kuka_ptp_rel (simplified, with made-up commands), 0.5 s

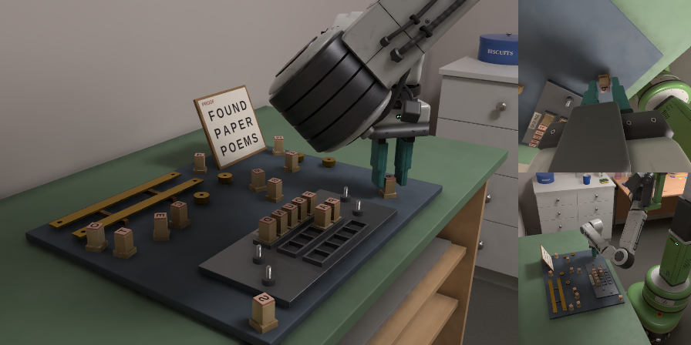R joints -52 51 114 127 -45 -97 -29, 543 -136 47, 0 0 -100, -78 -62 0, 28. Torso joints 504. Base. Camera 335 718 385, 43 -83 -36, -89 -46 0

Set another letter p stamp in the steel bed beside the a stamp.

PTP_REL {A1 -0.01, A2 -0.02, A3 0.04, A4 -0.12, A5 0.04, A6 0.05, A7 0.02}
GRIP(0.0)
